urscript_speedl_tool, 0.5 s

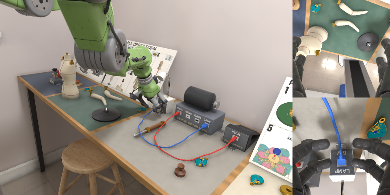R 60 394 842, 30 91 28, -68 0 73, 32, tips 18 -24 131, 18 24 131, -18 24 131, -18 -24 131. L -227 134 995, 0 100 0, 86 0 -51, 126, tips 18 74 147, 18 -74 147, -18 -74 147, -18 74 147. Base. Camera 434, 2 38 92, 100 -6 0

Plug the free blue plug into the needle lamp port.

speedl(in_tool([0.084, -0.003, -0.132, -0.01, 0.28, 0.00]), a=5) # right
rq_move(189) # right
set_thumb([0.000, 0.000, 0.000]) # right
set_index([0.000, 0.000, 0.000]) # right
set_middle([0.000, 0.000, 0.000]) # right
set_ring([0.000, 0.000, 0.000]) # right
speedl(in_tool([-0.001, 0.000, -0.001, 0.00, 0.00, 0.00]), a=5) # left
rq_move(0) # left
set_thumb([0.000, 0.000, 0.000]) # left
set_index([0.000, 0.000, 0.000]) # left
set_middle([0.000, 0.000, 0.000]) # left
set_ring([0.000, 0.000, 0.000]) # left
set_base([0.000, 0.000, 0.000])
